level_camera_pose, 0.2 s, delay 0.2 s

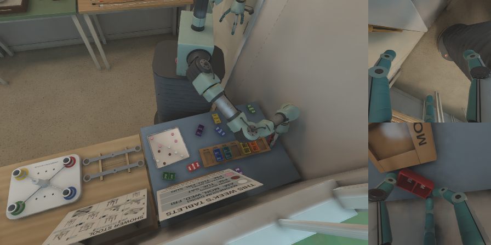R 642 928 426, 21 97 -12, 49 0 87, 58, tips 0 -79 147, 13 8 147, -14 8 147. L 370 664 1103, 0 100 0, -5 0 -100, 142, tips 0 82 147, 71 -41 147, -71 -41 147. Base. Camera 959, 7 88 47, 100 -7 0
R661732356521597488549500587058t500500500i500500500m500500500 L592666526500600500495500400142t500500500i500500500m500500500 B500500500

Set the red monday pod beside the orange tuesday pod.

R661734356521597488549500587057t500504500i500501500m500501501
